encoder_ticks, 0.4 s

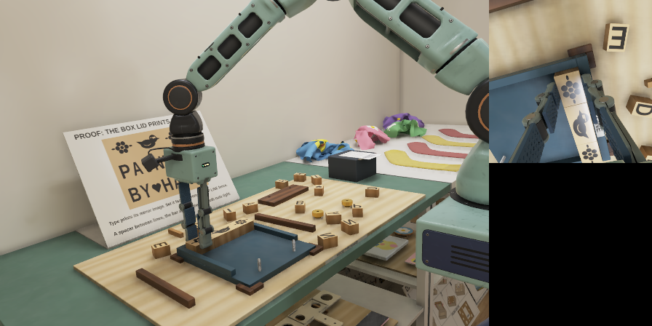R joints -13 42 23 92 -20 50 -47, 503 262 58, 1 0 -100, 100 0 1, 33. Torso joints 295. Base. Camera -134 728 379, 70 -68 -22, -71 -70 -8
1900,2521,2305,3099,1826,2613,1516,33,295,0,0,2048

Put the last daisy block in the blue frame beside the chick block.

1900,2522,2304,3099,1826,2612,1516,48,295,0,0,2048
